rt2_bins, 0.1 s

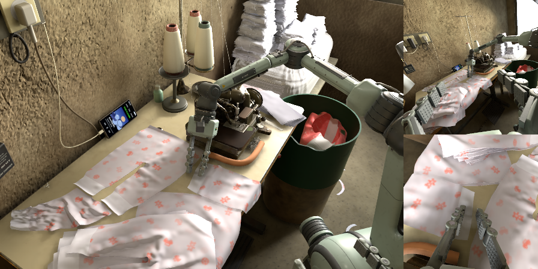R 588 -344 779, 28 43 -86, 81 -59 -3, 28. L 468 128 1018, 11 -99 -7, -99 -10 -6, 116. Camera 752 368 1536, -19 -74 -65, -97 24 1

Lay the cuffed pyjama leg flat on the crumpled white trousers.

0 128 128 127 128 128 128 193 128 128 128 128 128 128 0
